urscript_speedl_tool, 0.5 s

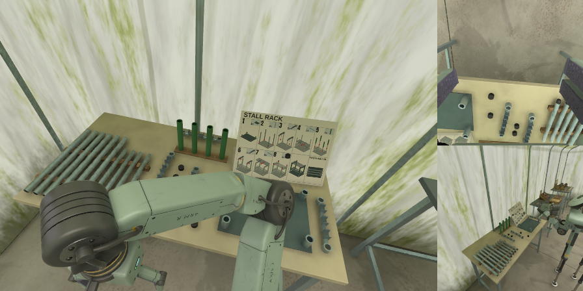R -136 484 110, 0 100 0, -99 0 11, 120. Base. Camera 781, 6 70 72, 100 -9 0

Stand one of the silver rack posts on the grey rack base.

speedl(in_tool([0.000, 0.000, 0.000, 0.00, 0.00, 0.00]), a=5)
rq_move(0)
set_base([0.001, 0.110, -0.175])
